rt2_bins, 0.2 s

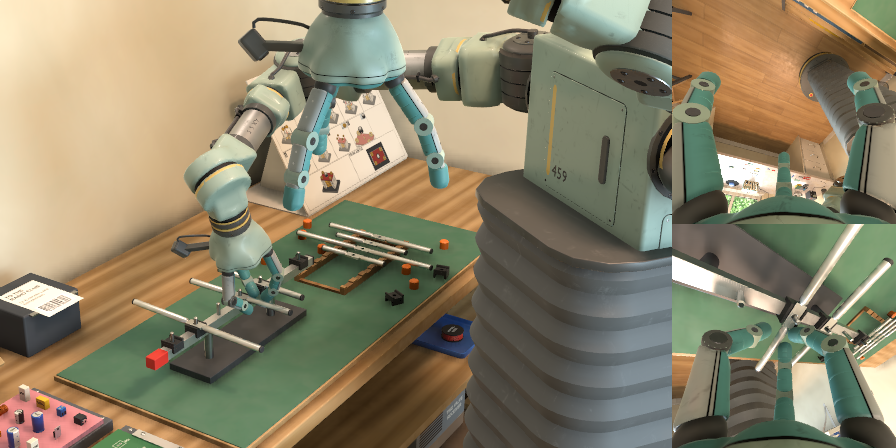R 429 -359 103, -29 -20 -94, -77 -53 35, 19, tips 0 -25 146, 11 8 147, -11 8 147. L 525 227 535, 0 0 -100, 0 -100 0, 142, tips 0 82 147, 71 -41 147, -71 -41 147. Base. Camera 911 1122 906, -35 -85 -40, -92 38 1

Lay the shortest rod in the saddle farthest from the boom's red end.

0 128 128 128 128 128 128 219 128 128 128 128 128 128 128 128 128 128 128 128 128 128 128 0 128 128 128 128 128 128 128 128 128 128 128 128
